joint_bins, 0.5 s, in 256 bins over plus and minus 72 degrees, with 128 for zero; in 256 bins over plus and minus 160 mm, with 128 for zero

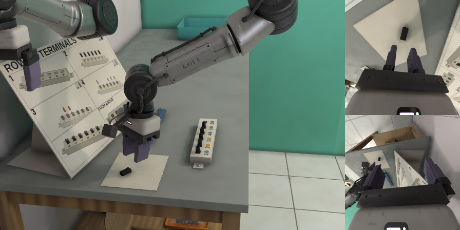R joints 22 -10 12 96 -15 -115 -14, 507 -246 265, 0 0 -100, 0 -100 0, 94. L joints 41 8 -98 71 45 -58 44, 374 -42 46, 3 -12 -99, -55 -83 9, 28. Torso joints 581. Camera 1155 193 519, -89 -16 -42, -17 99 -2

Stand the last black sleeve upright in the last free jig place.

128 128 128 128 128 128 128 255 128 123 126 120 126 127 124 77 128
